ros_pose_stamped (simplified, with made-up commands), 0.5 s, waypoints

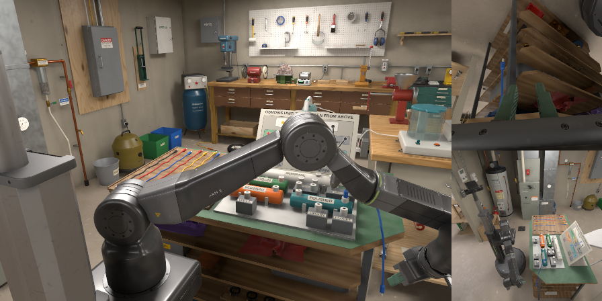R 314 -614 865, 43 36 -83, -64 77 0, 27. Base. Camera -432 -467 1445, 86 37 -33, 39 -92 -2
pose: {position: {x: 0.3139, y: -0.6138, z: 0.8651}, orientation: {x: -0.327, y: 0.899, z: 0.099, w: 0.274}}
gripper: {position: 0.0267}
base: {forward: 0.0000, left: 0.0000, turn_left: 0.000}

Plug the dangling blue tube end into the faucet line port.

pose: {position: {x: 0.3499, y: -0.6204, z: 0.8268}, orientation: {x: -0.334, y: 0.887, z: 0.104, w: 0.301}}
base: {forward: 0.0000, left: -0.0001, turn_left: 0.000}
